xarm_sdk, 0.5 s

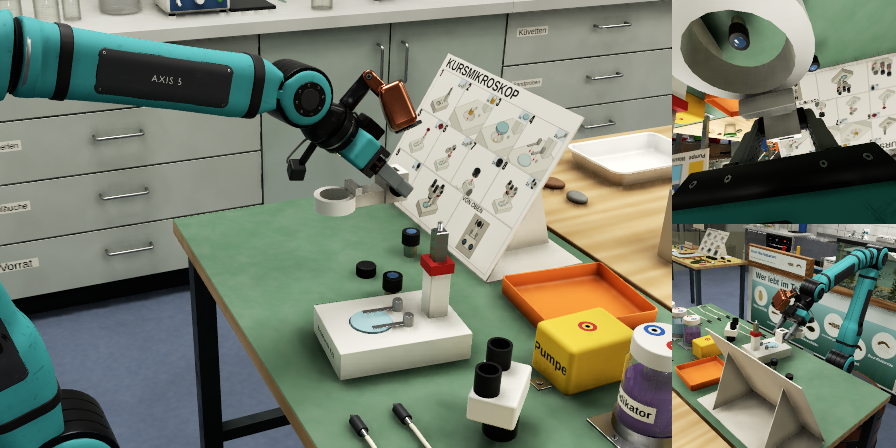R 558 -176 184, 67 -26 -69, 37 93 0, 55. Camera -392 -940 685, 66 61 -43, 69 -73 1
arm.set_servo_cartesian([558.0, -175.8, 183.5, 179.8, 46.1, 158.2])
arm.set_gripper_position(429)

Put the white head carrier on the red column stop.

arm.set_servo_cartesian([499.2, -294.8, 228.0, 180.1, 45.8, 150.6])
arm.set_gripper_position(352)
